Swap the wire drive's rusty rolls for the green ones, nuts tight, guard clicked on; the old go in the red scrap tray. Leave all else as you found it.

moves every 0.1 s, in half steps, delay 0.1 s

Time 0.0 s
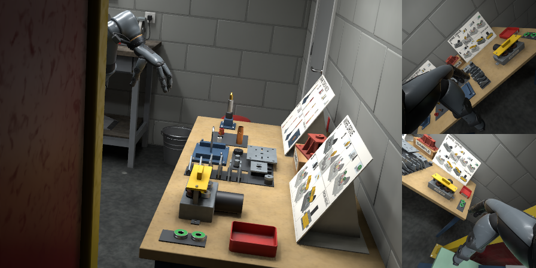C517 R430599573500600499598500481096t517487622i529606624m506607625r482607621e328575542 L466598690499600500402499519096t517513622i529394623m506393625r482393621e408609753

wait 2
Rr501490501
Rr504458495
Rr505437468
Rr504449449
Rr501477454
hold
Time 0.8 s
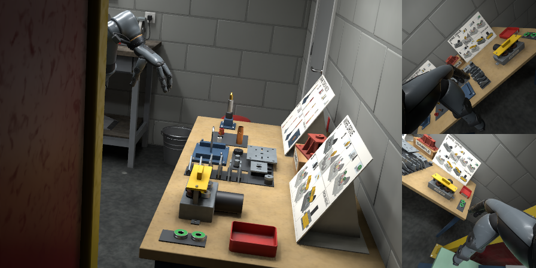C517 R430599573500600499598500481096t517487622i529606624m506607625r487543591e328575542 L466598690499600500402499519096t517513622i529394623m506393625r482393621e408609753

hold
Rr500500498
hold
Lr501511502
Lr504542495
Lr505563468
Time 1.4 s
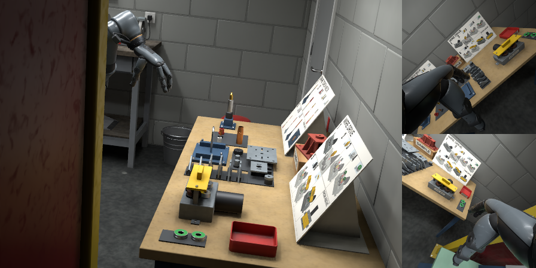C517 R430599573500600499598500481096t517487622i529606624m506607625r487540567e328575542 L466598690499600500402499519096t517513622i529394623m506393625r482393621e408609753

Lr504551450
Lr501523457
hold
Lr500501493
Lr500500495
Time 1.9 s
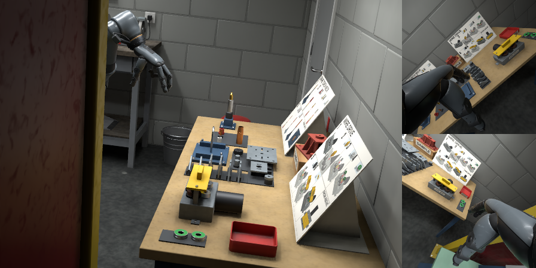C517 R430599573500600499598500481096t517487622i529606624m506607625r487540567e328575542 L466598690499600500402499519096t517513622i529394623m506393625r487460573e408609753

R500496500 L500496500
R500486500e500486500 L500486500e500486500
R500472500e500470500 L500472500e499472502
R499460502e500460500 L499460502e500460500
R499450502e503458500 L499450502e502454497
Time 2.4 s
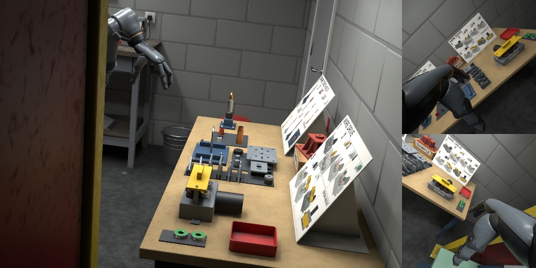C517 R430596573500600500598500481096t517487622i529606624m506607625r487540567e328572542 L466594689499600500402499519096t517513622i529394623m506393625r487460567e408606753

R500446500e503456500 L500448500e502452497
R500450500e500454500 L500452500e501452498
R500454500e500454500 L500454500e500454500
R500456500e500456500 L500454500e500456500
R500454500e500456500 L498454499e500454500
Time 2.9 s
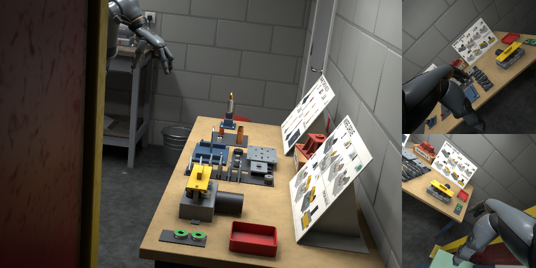C517 R430582573500600499598500481096t517487622i529606624m506607625r487540567e328560542 L466581690499600500402499519096t517513622i529394623m506393625r487460567e408593752

R500458500e497456500 L498456499e499456502
R500458500e497456500 L500458500e499458502
R497460500e498458499 L499460502e499460502
R500456500e500456500 L499456502e500458500
R500458500e500458500 L500458500e500458500
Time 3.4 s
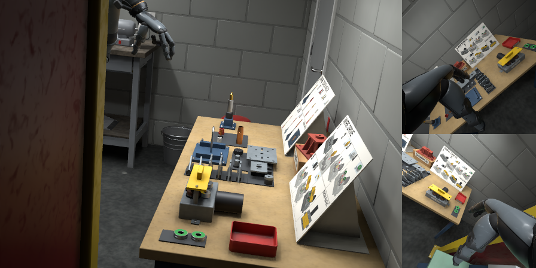C517 R430571573500600499598500481096t517487622i529606624m506607625r487540567e328549542 L466569690499600500402499519096t517513622i529394623m506393625r487460567e408582753

R500462500e497458500 L500464500e499462502
R500478500e496466499 L500478500e495472504
hold
R500498500 L500498500
hold
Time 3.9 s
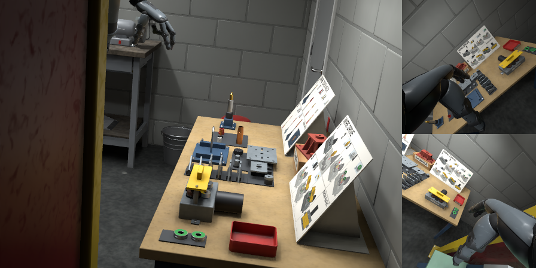C517 R430563573500600499598500481096t517487622i529606623m506607625r487540567e328539542 L466562690499600500402499519096t517513622i529394623m506393625r487460567e408573753

hold
hold
B500500501
B503500507
B507500518
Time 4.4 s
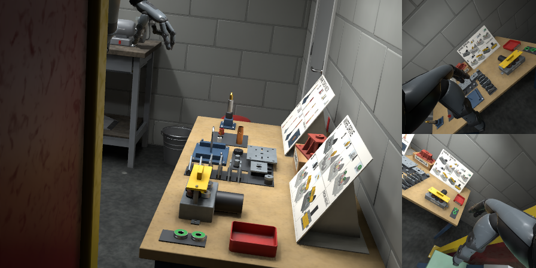C517 R430563573500600499598500481096t517487622i529606623m506607625r487540567e328540542 L466562690499600500402499519096t517513622i529394623m506393625r487460567e408573753

B512500532
R506502505 L506504505 B517501544
R508500506 B521501554
L505502506 B524501562
R502500504 B527502568
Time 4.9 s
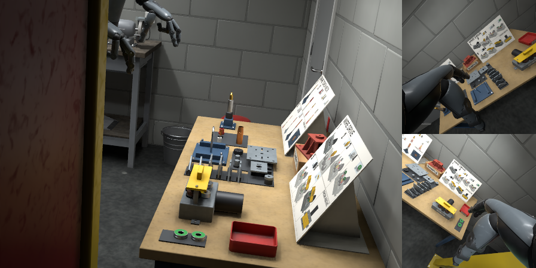C517 R452563590500600500600500496096t517487622i529606623m506607625r487540567e351540544 L470562711499600500400499504096t517513622i529394623m506393625r487460567e404573763

B529502574
B530502577
R502498504 L499500504 B530502577
B531502578
B530502575
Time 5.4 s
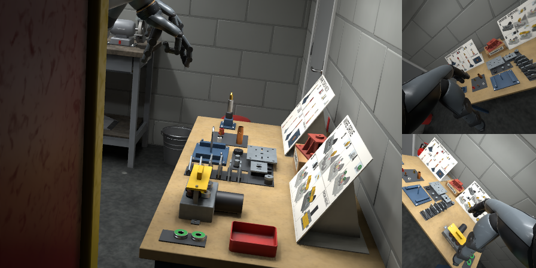C517 R485563631500600500597500524096t517487622i529606623m506607625r487540567e401540558 L469562752499600500403499476096t517513622i529394623m506393625r487460567e391573783

B528502570
B525502563
R495498496 L497498498 B522502556
B518501545
L498498496 B514501534
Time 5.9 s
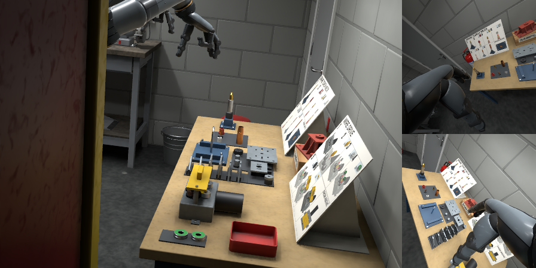C517 R503563670500600500589500545096t517487622i529606623m506607625r487540567e441540582 L460562784499600499411499455096t517513622i529394623m506393625r487460567e375573798

R496498495 B510501523
L499496494 B505501511
R498498493 L499498494 B502501499
L499498494 B505501487
B510500476
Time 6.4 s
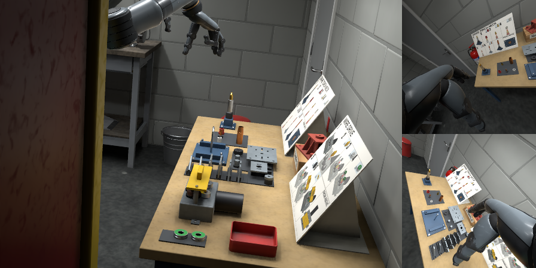C517 R507563682501600500586500551096t517487622i529606623m506607625r487540567e452540591 L457562793499600499414499449096t517513622i529394623m506393625r487460567e371573801

L506500499 B515500464
R509506502 B519500454
R507504498 L508502499 B523499445
B527499435
B530498427
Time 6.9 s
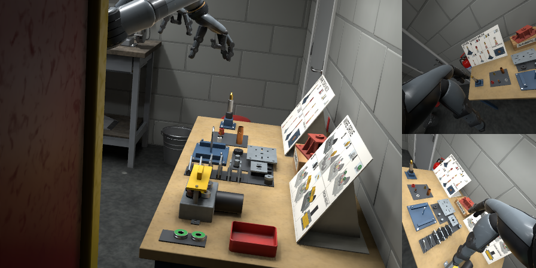C517 R515563663500600499593500538096t517487622i529606623m506607625r487540567e447539583 L482562781499600500407499462096t517513622i529394623m506393625r487460567e394573802

B532498423
L502500497 B534497418
R502502497 B535497417
R500500497 B536497416
B535497419
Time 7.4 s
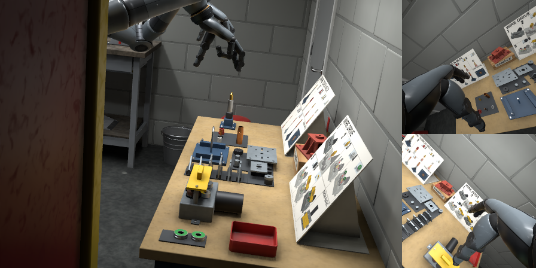C517 R520563626500600499599500510096t517487622i529606623m506607625r487540567e432539568 L522562748499600500401499490096t517513622i529394623m506393625r487460567e443573793

B535497420
B533497425
L497500500 B530498431
B527498438
R498498503 B524498446
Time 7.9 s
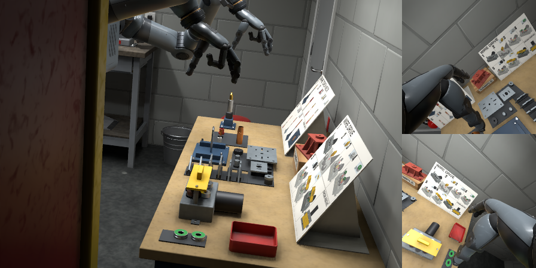C517 R515563589500600500599500483096t517487622i529606623m506607625r487540567e414539558 L550562706499600500401499517096t517513622i529394623m506393625r487460567e487573771

B520498455
L498498503 B515499467
B511499479
R499498504 L498498506 B506499489
R501498506
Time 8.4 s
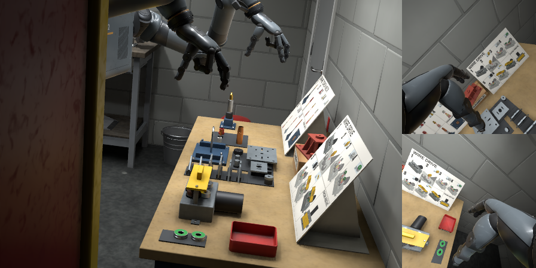C517 R509563572500600500595500470096t517487622i529606623m506607625r487540567e404539555 L559562683499600501405499530096t517513622i529394623m506393625r487460567e509573754

L498500506
R498498503
hold
hold
hold
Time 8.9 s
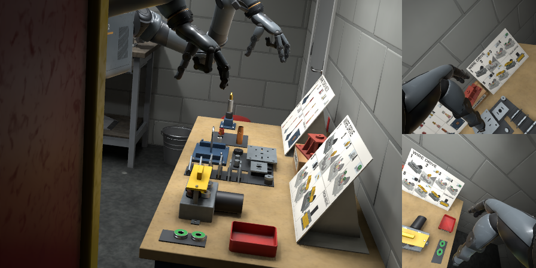C517 R509563573500600499595500469096t517487622i529606623m506607625r487540567e404539555 L559562684499600500405499531096t517513622i529394623m506393625r487460567e509573754

hold
L499498502
hold
hold
R500514500500522500500t500505502i499495501m500494500 L486514479500498500500t500495502i499505501m500506500e501490508 B500500500
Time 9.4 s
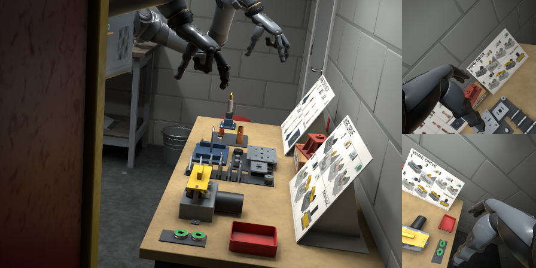C517 R509563573500600499595500469096t517487622i529606623m506607625r487540567e404539555 L559562684499600500405499531096t517513622i529394623m506393625r487460567e509573754

R498528499500548500500t500511502i499489501m500489500 L471530455500496500500t500489502i499511501m500511500e503478515
R497542500500574500500t500511502i499489501m500488500 L455544433500494500500t500489502i499511501m500512500e507464513
R497550500500590500500t500510500i499488500m500488500 L445554420500494500500t500490500i499512500m500512500e512458504
R497556500500598500500t500510500i499489500m500488500 L441560415500494500500t500490500i499512500m500512500e515480474
R500558500499600502500t500510500i499489500m500488500e589528505 L441562412499492502500t500490500i499511500m500512500e514510448
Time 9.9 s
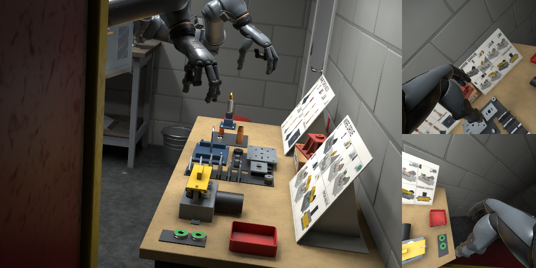C517 R508573573500600500562500422074t517501624i528590625m506592625r487540567e411542554 L549572669500600501403500526074t517499624i528410625m506408625r487460567e511566756

R500558500499600502500t500512500i499489500m500488500e589500512 L441560410497492500500t500489500i499511500m500512500
R499556502499598502500t500510500i499489500m500488500e582476517 L442558411497492500500t500490500i499512500m500512500
R498552503499590502500t500509500i499494500m500493500e568456519 L447554422499494502500t500491500i499512500m500512500
R496546502499584502500t500509500i499495500m500495500e565448524 L447550427500494500500t500491500i499506500m500505500
R496544499499584502500t500502499i500497499m500497499r500500499e556454525 L449548428498494499500t500491500i500504500m500505500
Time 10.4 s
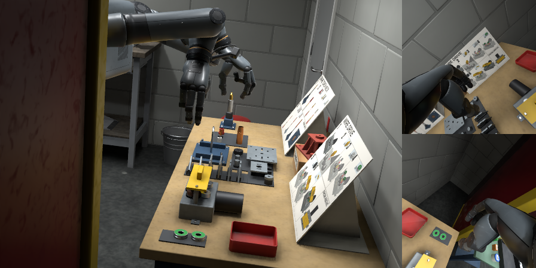C517 R508588573500600500479500402043t517516624i526576625m506575625r487540567e432540557 L534588646499600500402499519040t517484624i526428625m506427625r487460567e514571738

R496552502500592500500t501516497i499488498m500490498r500500497e559474528 L443554419498494499500t500491499i499507499m500506499r500499499
R497558500500598500500t500502500i500499500m500499500r500500499e557488528 L441558412500492500500t500500499i500501500m500502500
R497558498500598503500t500512498i500495499m500495499r500500499e549490528 L441558410500492500500t500497500i500501500m500501500
R497558498502600501500t499495501i500504501m500504501r500500501e541488526 L446554419499492502500t499500500i500497500m500498500r500500501
R497556500500598500500e533500520 L456544436t500499500m500499500
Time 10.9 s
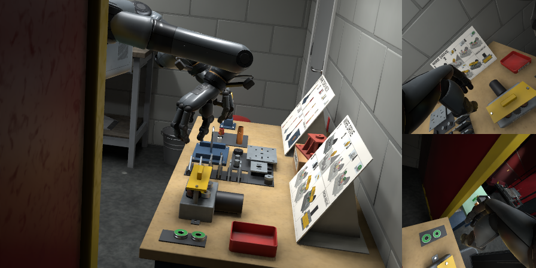C517 R507602573499600500412500453024t517528622i525568624m506569623r487540566e447533565 L519603624500600501401500512029t517477623i525432625m506431624r487459566e511576716

R496550502500590500500i500504501e517516508 L464532455498496499500i500499500
R498540503500574500500e504530498 L478520473e491496473
R497530500500554500500 L489510484e501488486
R497522500501534498500 L496504492e506484495
R499512502501518498500 L497502498e506488499
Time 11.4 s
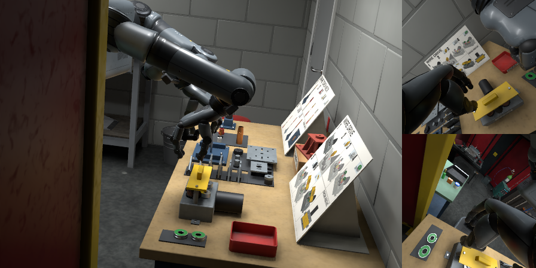C517 R506613573500600499402500520034t516521624i526572625m506572624r487540566e452537567 L513609614500600500400500509030t517476623i526430625m506430624r487459567e507576705

R499504502501508498500 L499500502
R499502502500504500500
hold
hold
hold
L502528494e504488498
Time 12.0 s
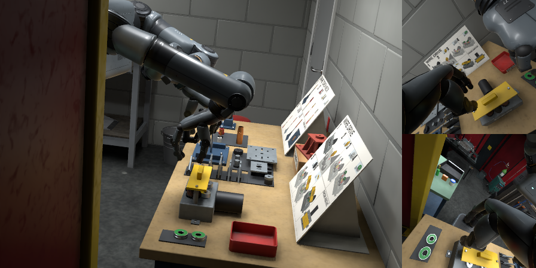C517 R506614573500600500404500527034t516521624i526572625m506572624r487540566e451539566 L513609614500600500400500509030t517476623i526430625m506430624r487459567e508574705

L506558489e502490497
L511586486e494510495
L512602481e483528489
L509594484e482530491
L504572491e485522493
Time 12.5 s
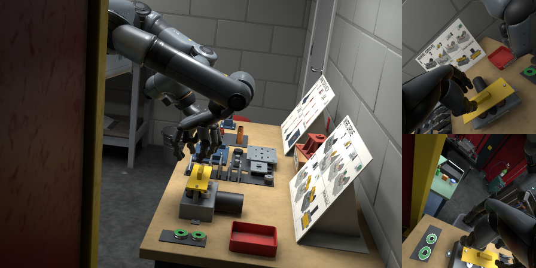C517 R506615573500600500404500527034t516521624i526572625m506572624r487540566e451539566 L514623612500600500400500509030t517476623i526430625m506430624r487459567e506576703

L502546497
L500526500
L499510502
hold
L500500500
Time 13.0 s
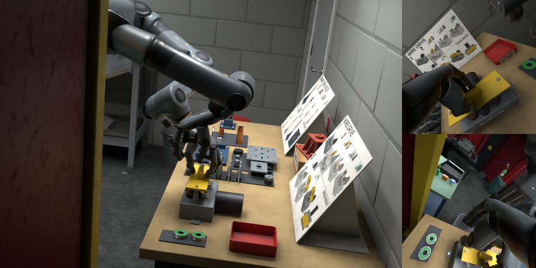C517 R506614573500600500404500527034t516521624i526572625m506572624r487540566e451539566 L515638610500600500400500509030t517476623i526430625m506430624r487459567e504579702

hold
Lt500498500i500503500m500502500
Lt500496500i500505500m500505500
Lt500496500i500505500
Lt500496500i500505500m500505500
Lt500497500i500505500m500505500
